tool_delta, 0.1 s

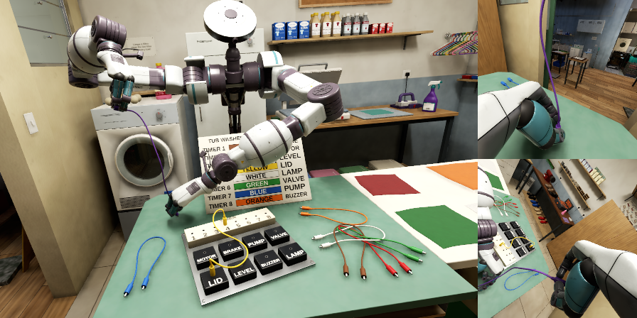R -360 111 761, -24 96 -17, 59 0 -81, 0, tips 24 45 133, 27 72 135, 9 56 82. L -271 495 837, -52 78 36, 61 3 79, 6, tips 21 -38 153, 24 -75 155, 9 -54 93. Base. Camera 536, -2 35 94, 100 7 0

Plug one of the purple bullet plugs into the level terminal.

R499499501500500500501t500503498i501496499m500500500 L500500502500500500494t500496500i501507500m499500500 B500500500
